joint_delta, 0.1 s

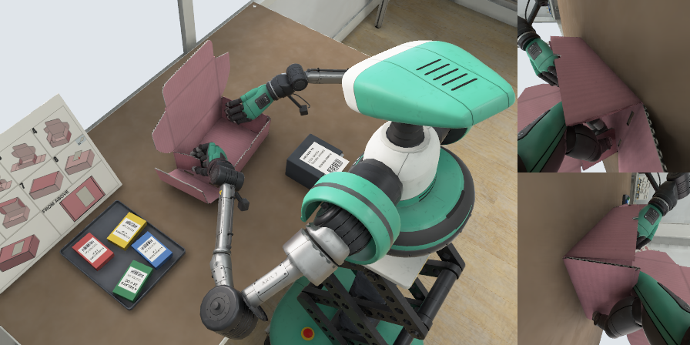R joints 44 46 -48 110 61 -39 -69, 561 -69 36, 77 9 -63, -12 99 1, 14, tips 18 33 124, 21 62 125, 5 61 124, -12 62 121, -27 60 109. L joints 38 58 -48 125 30 -46 -35, 521 149 27, 76 23 -61, -19 97 13, 0, tips 14 -38 124, 17 -51 125, 5 -50 123, -12 -46 121, -28 -49 109. Torso joints 231. Base. Camera -107 746 1164, 34 -49 -80, -80 -60 3

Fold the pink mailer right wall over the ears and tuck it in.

R478512496496514553449487t499516495i500491498m500497500r500500500l500499500 L497498499497491505500500t500483493i503516493m500501500r500502499l500499500 T499 B500500500
